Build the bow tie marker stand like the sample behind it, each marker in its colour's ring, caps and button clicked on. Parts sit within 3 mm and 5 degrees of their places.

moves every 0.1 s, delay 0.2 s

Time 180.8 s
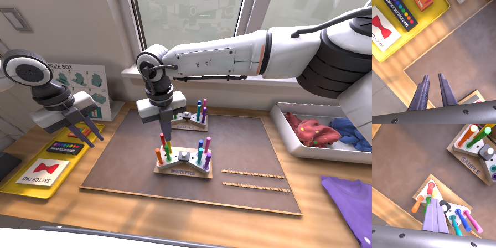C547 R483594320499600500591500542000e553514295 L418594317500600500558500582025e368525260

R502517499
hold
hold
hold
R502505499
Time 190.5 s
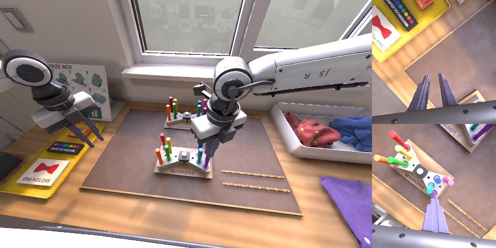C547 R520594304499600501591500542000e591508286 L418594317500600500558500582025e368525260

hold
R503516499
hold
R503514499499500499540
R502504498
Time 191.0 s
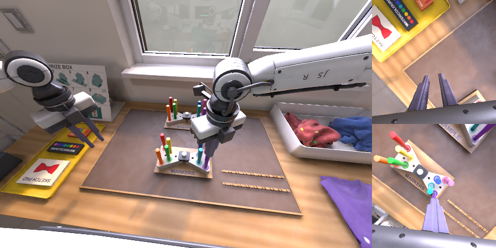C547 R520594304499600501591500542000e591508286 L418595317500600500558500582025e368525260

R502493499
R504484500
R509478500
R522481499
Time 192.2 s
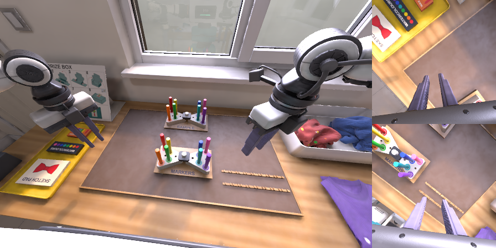C547 R554584302499600500591501542040e617509265 L418594316500600500558500582025e368525260

R544503499
R533507499
R520510499
R509507500
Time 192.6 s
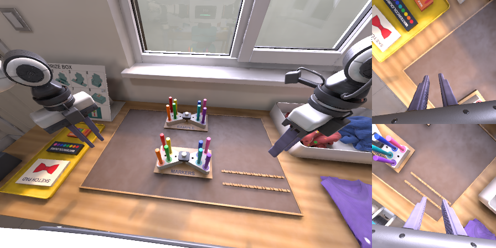C547 R574585301499600500591501542040e628516251 L418594316500600500558500582025e368525260

hold
R500500500
hold
hold
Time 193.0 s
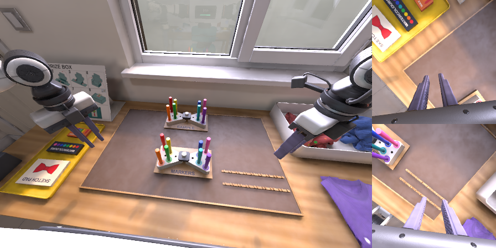C547 R577587301500600500591500542040e631519248 L418594316500600500558500582025e368525260

hold
hold
hold
hold
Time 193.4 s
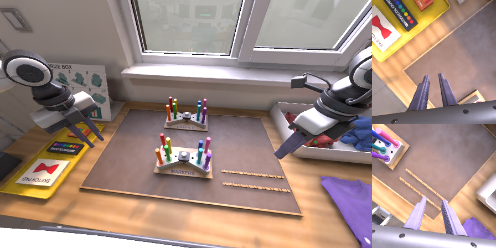C547 R577587301500600500591500542040e631519248 L418594316500600500558500582025e368525260

hold
hold
hold
hold
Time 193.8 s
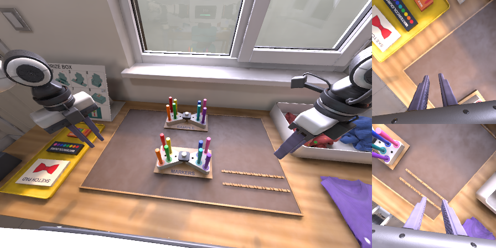C547 R577587301500600500591500542040e631519248 L418594316500600500558500582025e368525260

done
